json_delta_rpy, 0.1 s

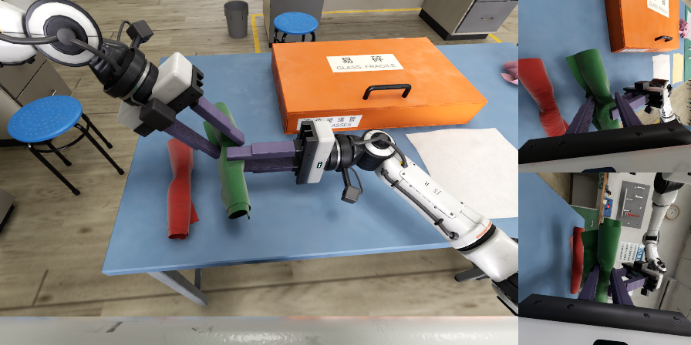R 412 45 115, -9 100 0, 0 0 100, 26. L 444 62 122, 10 -57 -82, 6 -82 57, 49. Base. Head 0 55. Camera 142 0 460, 57 0 -82, 0 -100 0

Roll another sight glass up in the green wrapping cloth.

{"right": {"grip": 0.14}, "left": {"position": {"x": 0.3, "y": -1.6, "z": -1.9}}}
